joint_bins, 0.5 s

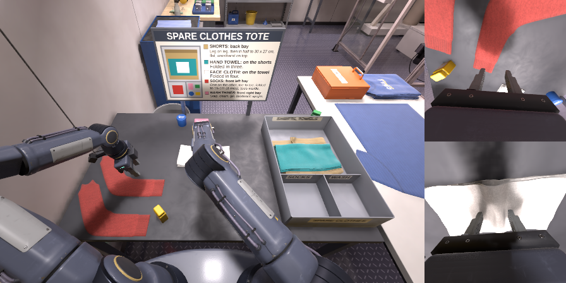R joints -41 93 -55 50 44 52 10, 632 42 19, 18 -1 -98, 5 100 0, 57. L joints 51 42 48 99 -52 54 -56, 475 313 131, 9 -16 -98, 96 26 4, 45. Torso joints 573. Base. Head 0 49. Camera 51 2 784, 66 0 -75, 0 -100 0

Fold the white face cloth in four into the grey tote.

129 128 128 127 128 130 128 117 128 128 128 128 128 128 128 103 128 128 128 128 128 128
